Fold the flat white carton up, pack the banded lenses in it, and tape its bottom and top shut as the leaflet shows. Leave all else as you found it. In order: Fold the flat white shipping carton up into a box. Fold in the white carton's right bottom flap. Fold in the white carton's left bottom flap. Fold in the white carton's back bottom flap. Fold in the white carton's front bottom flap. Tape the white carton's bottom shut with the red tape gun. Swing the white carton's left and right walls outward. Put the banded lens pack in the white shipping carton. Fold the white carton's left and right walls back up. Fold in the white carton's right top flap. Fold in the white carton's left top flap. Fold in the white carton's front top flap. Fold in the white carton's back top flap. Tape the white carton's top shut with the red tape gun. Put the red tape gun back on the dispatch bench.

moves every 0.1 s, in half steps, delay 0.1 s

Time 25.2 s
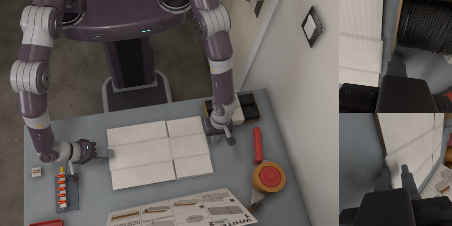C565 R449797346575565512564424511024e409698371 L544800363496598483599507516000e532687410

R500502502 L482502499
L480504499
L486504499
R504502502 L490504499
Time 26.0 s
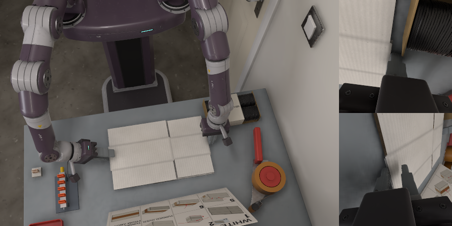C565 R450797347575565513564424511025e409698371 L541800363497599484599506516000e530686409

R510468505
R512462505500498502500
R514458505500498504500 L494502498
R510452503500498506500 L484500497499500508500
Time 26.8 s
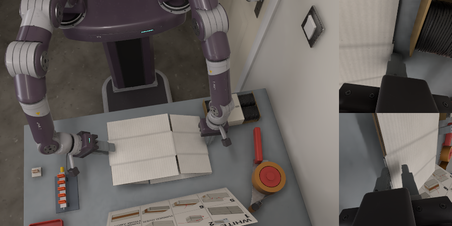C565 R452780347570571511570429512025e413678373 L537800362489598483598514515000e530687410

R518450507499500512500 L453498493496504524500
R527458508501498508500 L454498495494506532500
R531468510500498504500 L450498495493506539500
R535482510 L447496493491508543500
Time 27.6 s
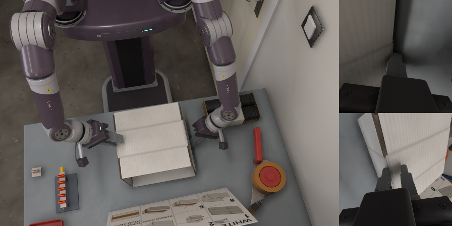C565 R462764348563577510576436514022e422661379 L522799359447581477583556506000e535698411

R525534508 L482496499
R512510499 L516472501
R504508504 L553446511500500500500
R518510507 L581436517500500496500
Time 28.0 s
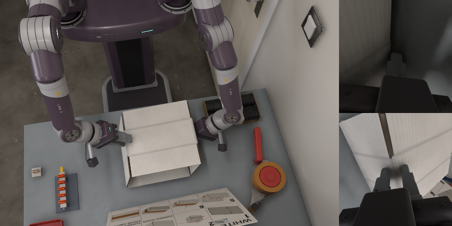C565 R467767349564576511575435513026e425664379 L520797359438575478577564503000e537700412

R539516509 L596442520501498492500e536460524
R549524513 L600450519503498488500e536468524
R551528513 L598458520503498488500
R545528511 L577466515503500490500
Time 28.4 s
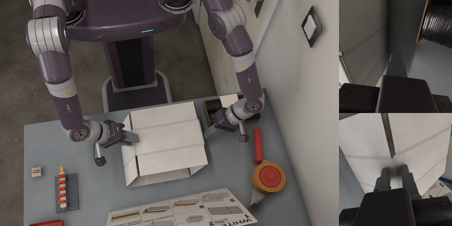C565 R474770351564576511575436513025e430666379 L538785362442578477580560504000e544691416

R535524510 L555476512501500492500
R518514505 L529486508
hold
L500498502502500498500
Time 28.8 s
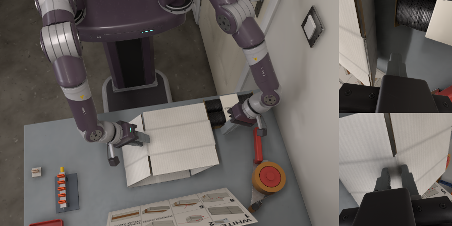C565 R482775352563577511576436513024e436670379 L550781364447581477583556505000e549688419

R498498502
hold
hold
hold
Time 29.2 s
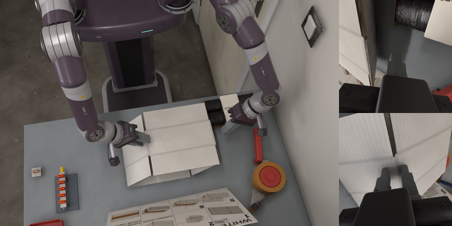C565 R482775352563577511576436513025e436670379 L551781364447582478583555506000e549688418

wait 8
R496498500
R482486499
R466474496
R447464493
R437464492
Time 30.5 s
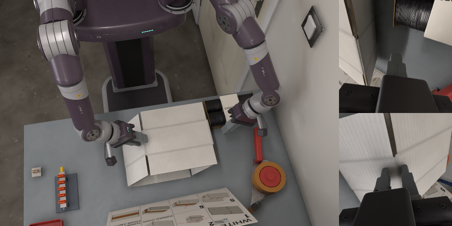C565 R479772352563577511576436513025e434667379 L551781364447582478583555506000e549688418

R431466491
R429474489
R425484489
R427496489
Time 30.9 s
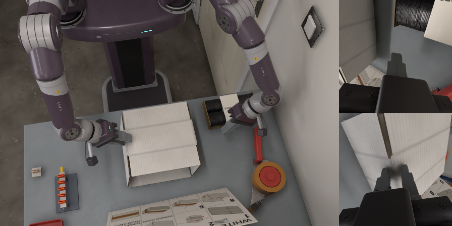C565 R465766349563577510576436513025e424662380 L550781364447582478583555506000e549688418

R437502490
R451504493
R472502498
hold
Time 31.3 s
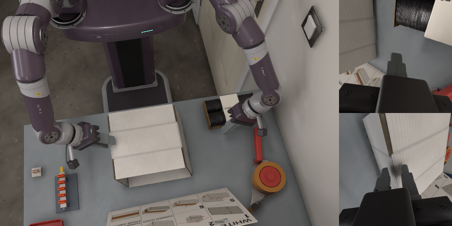C565 R452766347563577511575436513025e416663379 L550781364447582478583555506000e549688418

hold
hold
hold
R494498500 L496498500498500500500
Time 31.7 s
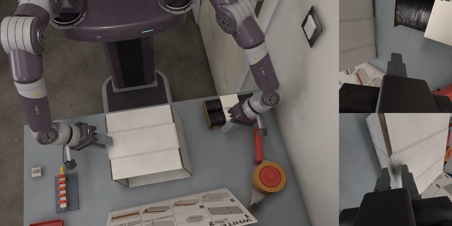C565 R451766347563577511576436513025e415663379 L550781364447582478583555506000e549688418

R476494498 L488496499488502501500
R455492493496500498495 L474496496476504502500
R453500491477500491500 L459494491462506503500
R465514492457498485492 L447492487450508503500
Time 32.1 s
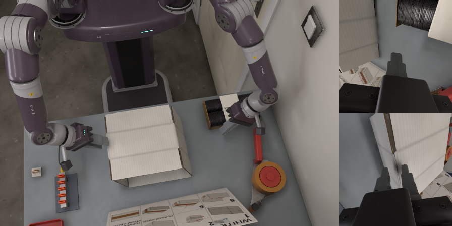C565 R447765346563577510575436514021e412663379 L548780363446580472583556500000e548687420

R486524495443496482500 L441490488444510504500
R500528496434496478496 L439490488440510504500
R506532498430496479500e482530501 L439488486438510504500e487524515
R506532500430498479493e486532495 L439490488440510506500e496526498
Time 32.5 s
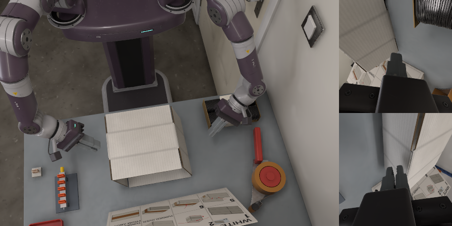C565 R443770345573567485566437540007e405667380 L537779361442563448581552474000e543690426

R506534500432498478500e485542489 L441498490444508506500e499536490
R506538500436498478500 L445508492450506505500
R510544503457498483500 L460520495468504502500
R512544505479500491500 L476526498486502501500
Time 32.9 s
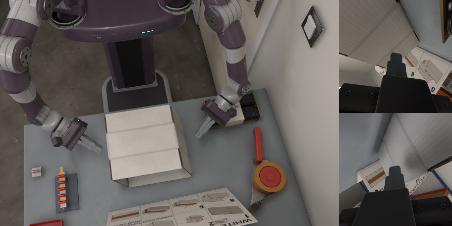C565 R445777344581544461558454568000e400683377 L525779358437538432578540451000e541697425

R508528505 L488520501
L498506502498500502500
hold
R500498502
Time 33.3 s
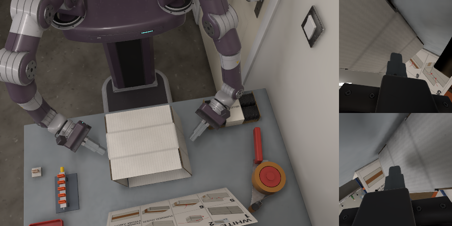C565 R446783345582538458556458572000e399692376 L522783357437534430577537448000e541702424

R504500502 L496498500
R516500501 L486498497
R528498502 L476498496
R532498504500498500500 L474498496
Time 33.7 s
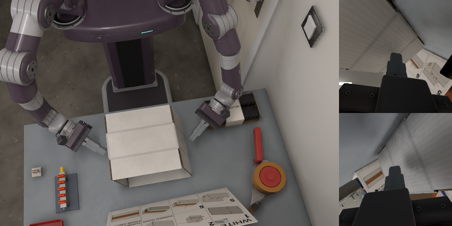C565 R447783345582538458556458572000e401692376 L521783357436533430577537448000e540702424

R526498504 L476498498
R520498505 L480498497500498500500e491494491
R516496505e516500507 L484496499e495490486
R512490505e513496511 L490490501e499490492
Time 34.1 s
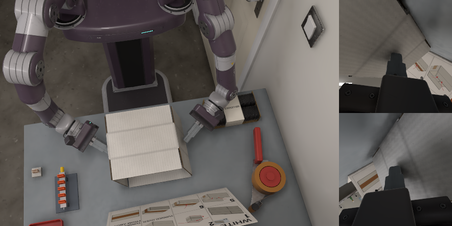C565 R453783345583538458555458572000e406692375 L516783356437534430577537448000e537701423

R508486505 L492486503
R504480506508500501500 L494478502508502501500
R503476510518498503500 L494476506518502505500
R503472512526498504500 L493472509526500506500
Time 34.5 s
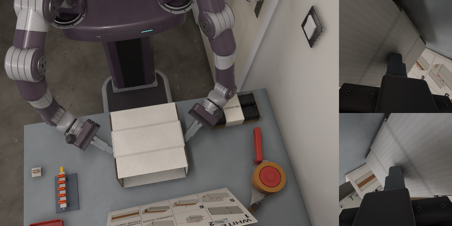C565 R454780345582539458556457571000e407689377 L515780356437535430577538450000e537697422

R503470512532498506500 L493470513532500506500
R503468514537498508500 L495466512537502508500
R503468516541498507500 L495466512539502507500
R503468516543498507500 L495468512543500509500
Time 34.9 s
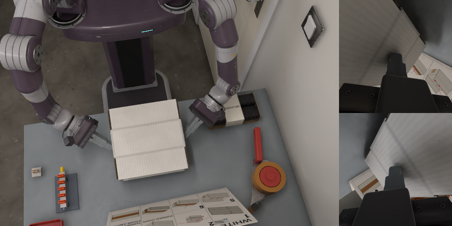C565 R454775347581550468558445560000e408677378 L515774358436547439576551460000e536686422

R503470516545498507500 L493470515545500509500
R501472516547498509500 L493472514547502509500
R501476518549498509500 L493474516547502509500
R501480518549498509500 L495480516549502509500
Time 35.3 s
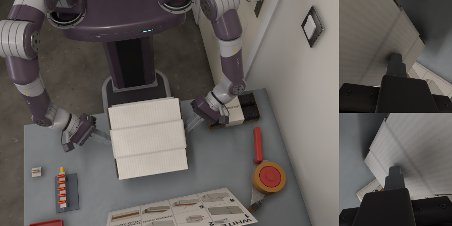C565 R453769350578562486561432541000e410667380 L514768361433560456572565478000e536675419

R503484518549498509500 L495486516549500511500
R501490518549498509500 L495492516549500511500
R501496518549498509500 L493496516549500509500
R501500518549498509500 L493500516547500509500
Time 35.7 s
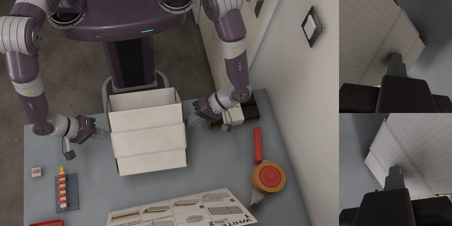C565 R453765353574567509566426516000e412664379 L514765364429566478568574503000e537672414

R499504518547498509500 L495504516547500509500
R499508516545498507500 L495508516545500509500
R501512516543500507500 L495512514541500509500
R501514514539500507500 L495514514539500507500
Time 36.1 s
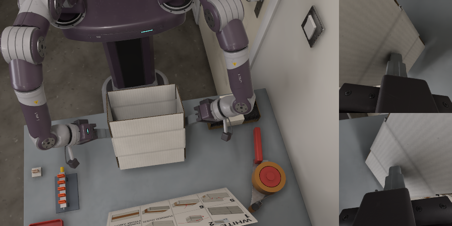C565 R453766356569565531570429492000e414670375 L514766367425566500563572527000e538676408

R501514514532500506500 L495514512534500506500
R501514512528500504500 L495514512530500506500
R501514510524500502500 L495514510524500506500
R501516508516500501500 L496516506
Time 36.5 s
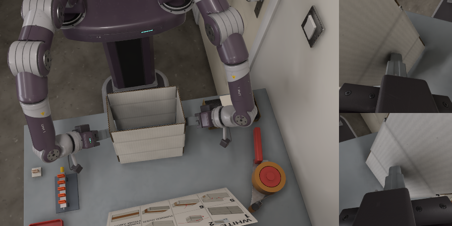C565 R453769358567558546573436475000e415679372 L513769369422560516560566544000e539684403

R500516506 L498516502
R501510512500506500500 L498510498492506497500
R499504520498514500500 L499504492482514493500
R500500526498520500500 L499500486473522490500
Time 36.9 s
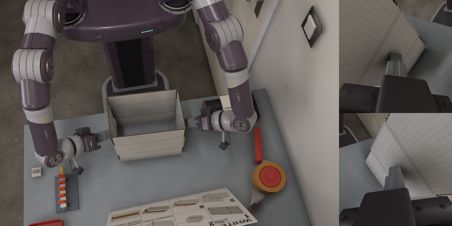C565 R453773359567556549573439470000e414684371 L513772369422559520561565546000e540688402

R500498530498522500500 L499500480467526488500
R500498532496524498500 L499500478463528488500
R502498534496526498500 L496500476459530491500
R502498536498528500500 L494498474457530493500
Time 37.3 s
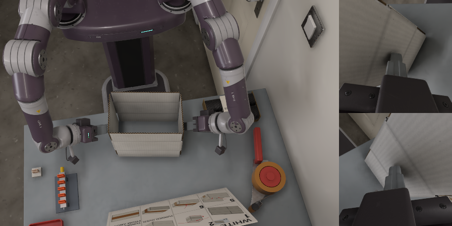C565 R452773364574557537568438461000e411677374 L514772365430569519572567520000e536685401

R504498536498530500500 L494500474457530493500
R506498536496530500500 L492498474456530495500
R506498536496528500500 L490498477456528497500
R508498534498526500500 L491498479460524501500
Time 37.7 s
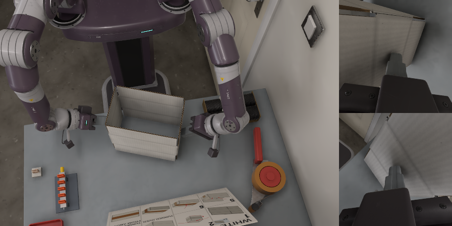C565 R453773371580557520558437449000e408672377 L513772359437577511575564484000e533682402

R510500529498524500500 L491500483464522502500
R510500525498520500500 L491500485468520504500
R507498522498516500500 L491500489472516504500
R505498512500510500500 L494498494484508503500
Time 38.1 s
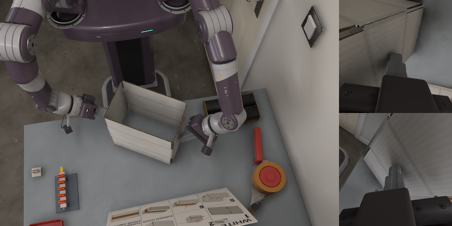C565 R454773377581558505549436441000e407670379 L511772355437578501570557456000e532681403

R502498506
L498498502498500500500
hold
hold
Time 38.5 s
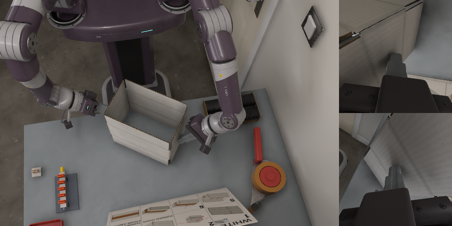C565 R455773379581558501547436439000e407669380 L511772353436577497567554449000e532681404

R484494505502504498500 L512492497
R468486508506508496514 L523482490500502502500
R468476502517520491507 L519458485502502504500
R479468489527532488496 L503436484504504506500
